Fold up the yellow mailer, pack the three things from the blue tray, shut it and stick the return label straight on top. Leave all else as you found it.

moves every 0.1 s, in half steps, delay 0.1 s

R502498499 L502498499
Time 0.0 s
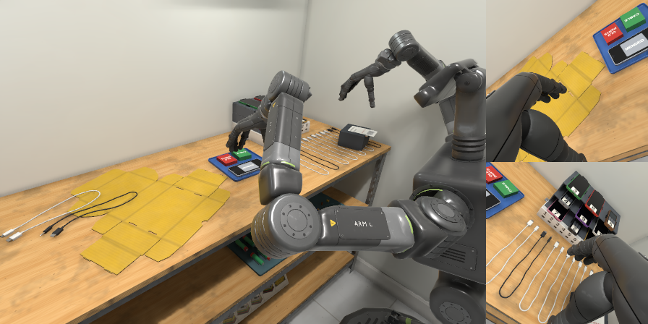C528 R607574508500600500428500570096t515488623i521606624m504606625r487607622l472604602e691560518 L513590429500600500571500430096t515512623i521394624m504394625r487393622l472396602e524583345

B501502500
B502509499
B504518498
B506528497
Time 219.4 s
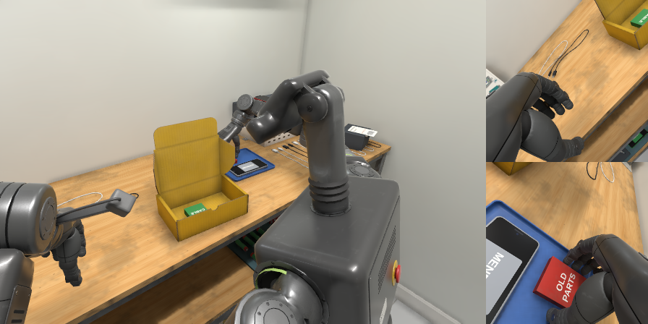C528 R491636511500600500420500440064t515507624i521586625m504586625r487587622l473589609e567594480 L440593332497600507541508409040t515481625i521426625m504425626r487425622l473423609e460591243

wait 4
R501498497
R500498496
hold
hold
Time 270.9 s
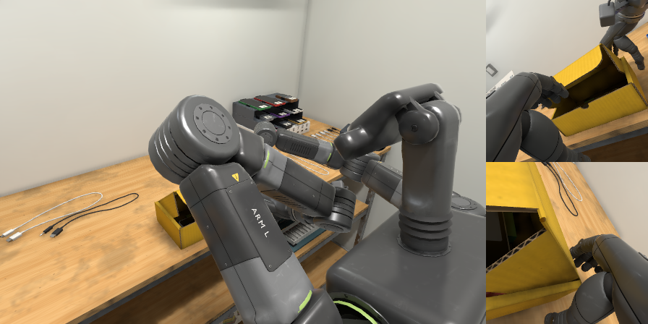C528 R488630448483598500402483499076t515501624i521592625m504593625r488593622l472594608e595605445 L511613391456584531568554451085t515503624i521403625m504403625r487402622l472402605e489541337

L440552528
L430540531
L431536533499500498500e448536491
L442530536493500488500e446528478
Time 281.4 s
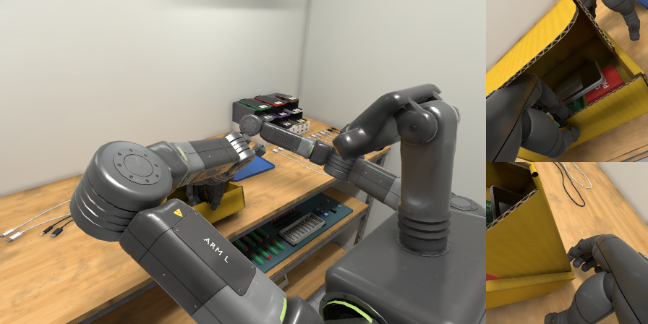C528 R485630452497598480400497500076t515501624i521592625m504593625r488593622l472594608e581602441 L484620409496600498568502427000t516466623i520454624m506452625r487450622l473445609e469551323

R510498485518500511500 L516532479524500518500e496506500
R510496485518500511500e534502511 L511530482522500515500e497508506
R508498486516500512500 L510526485519500512500e499508510
R509496488517500513500 L507514492514500508500
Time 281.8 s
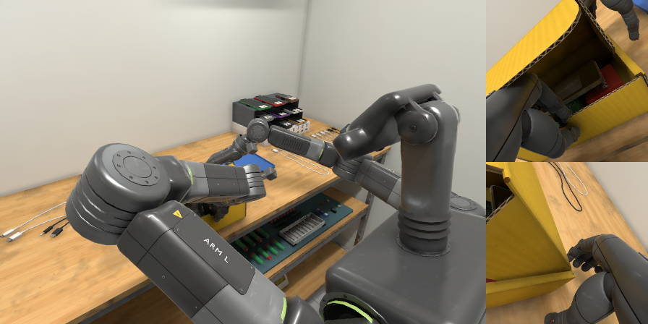C528 R486630451489599491401489500076t515501624i521592625m504593625r488593622l472594608e589604444 L486627406485598514566520428000t516466623i520454624m506453624r487450623l472446609e468552322

R509498488516500512500 L506510494510500506500t502486496i500510496m499506497l500501500
R506498490 L502504496t500496499i500503499m500502499l500501500
R502496496504500502500 Lt500501500i500499500m500499500r500499500l500499500
R501498497 Lt500501500m501499500r500498500l500498500
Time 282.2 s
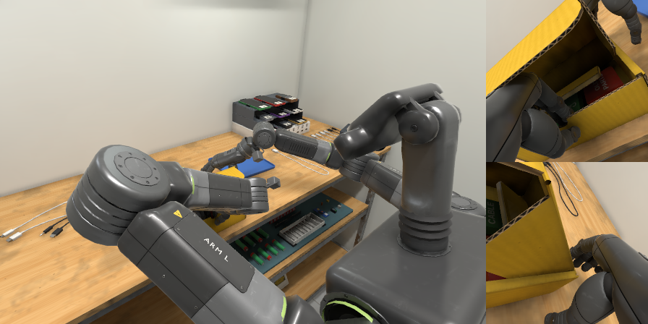C528 R487630449483598500402483498076t515501624i521592625m504593625r488593622l472594608e594605445 L487628406482596520566527430000t516467623i521453624m505452625r487450623l472446609e467553323

Lt500502500i499498500m500498500r500497500l500497500
Lt500502500i499497501m501497500r500497500l500497500
Lt500505500i499490500m501491500r500492500l500493500
Lt500509500i500480500m500486500r500486500l500492500
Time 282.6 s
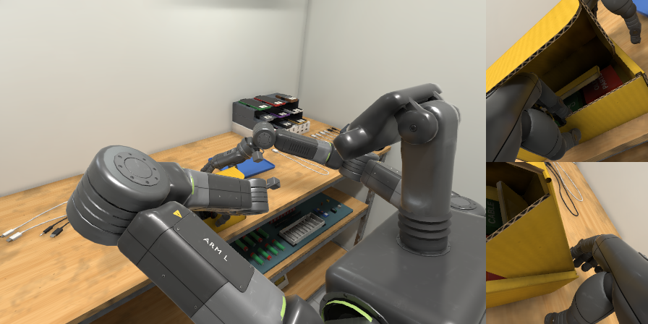C528 R487630449483598500402483498076t515501624i521592625m504593625r488593622l472594608e595605445 L487629406482596520566527429004t516470623i520452625m506449625r487446623l473442609e467553323

Lt499506501i501482501m499488501r501489499l500492500
Lt499501501i501490501m498492501l500494500
L502498499t499497500
Lt500495500
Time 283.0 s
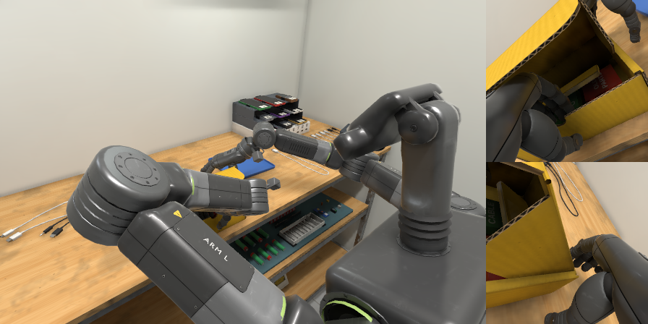C528 R487630449483598500402483498076t515501624i521592625m504593625r488593622l472594608e595605445 L487629405482596520566527429026t515476624i520434626m505435625r487434622l473433609e467553323

hold
hold
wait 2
R493488488 L502492496506500506500t500502501i500499500m500498500r500498500l500498500
R486480480 L504488495511500512500
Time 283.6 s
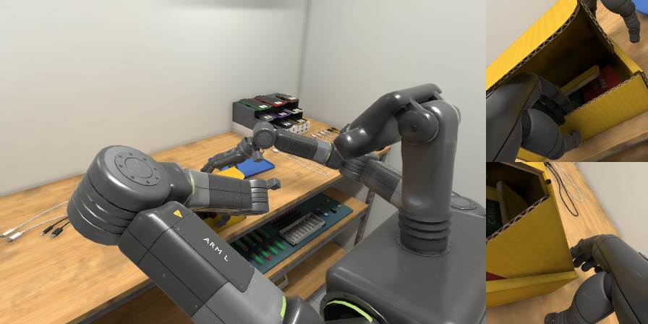C528 R487630449483598500402483498076t515501624i521592625m504593625r488593622l472594608e595605445 L487629405482596520566527429022t515472624i521434626m504435626r488434622l473432609e467553323

R489480474 L505486493516498516500t500502500
R500488477 L505486493519498517500i500498500m500499500r500499500l500499500
R505496485500498500500 L509482488521498520500t500503500i500496500m500497500r500497500l500497500
L516478484526496524500t500501500i500498500m500498500r500499500l500498500e520496530
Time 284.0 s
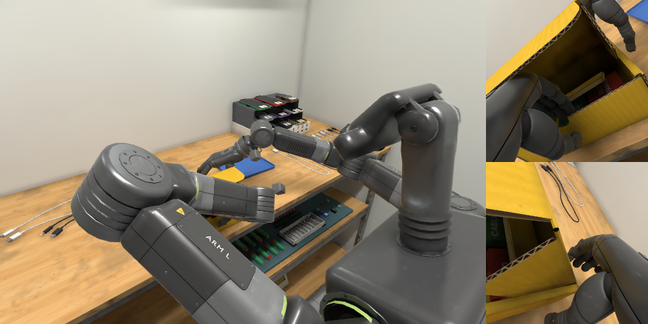C528 R485627445483598500402483498076t515501624i521592625m504593625r488593622l472594608e593604445 L487627405474592528563539433026t515474625i521433626m504433626r487432622l473430609e468553325

L529480474527492526500t500505500i500495500m500495500r500495500l500495500e532492548
L543484462523490524500t500502500i500499500m500499500r500499500l500499500e541494559
L558482448511492512500t500507500i500494500m500494500r500494500l500494500e540490546
L568472442500494500500t500501500i500499500m500499500r500499500l500499500
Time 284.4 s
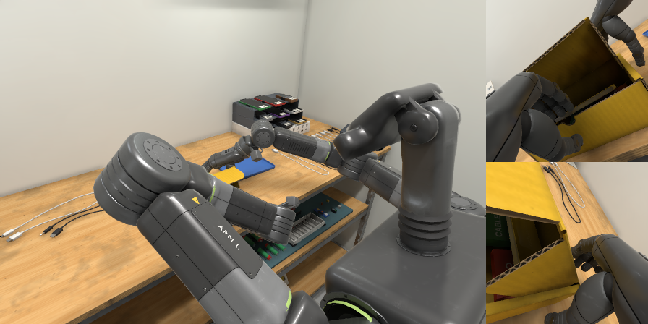C528 R485627445483598500402483497076t515501624i521592625m504593625r488593622l472594608e593604445 L490623402460583540559556442033t515477625i521429626m504429626r487429622l473426609e474552332

L559448454488494486500t500506500i500494500m500494500r500494500l500494500
L545430470479494480500t500501500i500499500m500499500r500499500l500499500
L526430485482496480500t500506500i500494500m500494500r500494500l500494500
L514444492488498486500t500510500i500490500m500490500r500490500l500490500e495474452
